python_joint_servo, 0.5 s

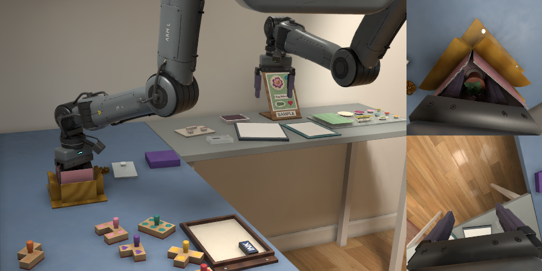R joints 23 -7 -21 81 8 -106 15, 531 -64 236, 0 0 -100, 0 100 0, 94. L joints 3 -1 49 76 10 -77 -10, 294 534 18, 0 0 -100, -76 65 0, 46. Torso joints 712. Base. Camera -984 275 561, 95 -7 -29, -7 -100 2
right.servo_j([0.406, -0.126, -0.374, 1.419, 0.136, -1.844, 0.261])
right.gripper.move(0.094)
left.servo_j([0.046, -0.009, 0.860, 1.327, 0.179, -1.344, -0.171])
left.gripper.move(0.046)
torso.move(0.712)
base.move(0.000, 0.000, 0.000)

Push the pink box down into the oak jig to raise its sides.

left.servo_j([0.007, -0.022, 0.828, 1.495, 0.200, -1.477, -0.164])
